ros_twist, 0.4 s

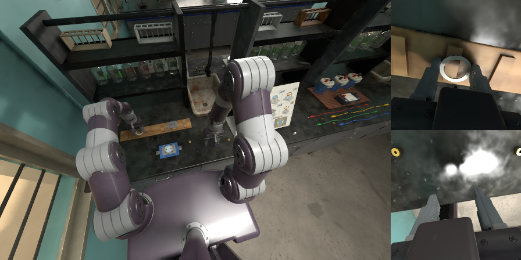R 323 -189 114, 0 0 -100, 0 -100 0, 58. L 557 240 26, -1 0 -100, 0 -100 0, 49. Base. Camera 11 -17 778, 52 -13 -84, -24 -97 0

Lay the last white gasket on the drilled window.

right_twist: {linear: {x: 0.000, y: 0.000, z: 0.000}, angular: {x: 0.00, y: 0.00, z: 0.00}}
right_gripper: {position: 0.058}
left_twist: {linear: {x: -0.014, y: -0.013, z: 0.078}, angular: {x: 0.00, y: 0.00, z: 0.00}}
left_gripper: {position: 0.045}
cmd_vel: {linear: {x: 0.000, y: 0.000}, angular: {z: 0.000}}
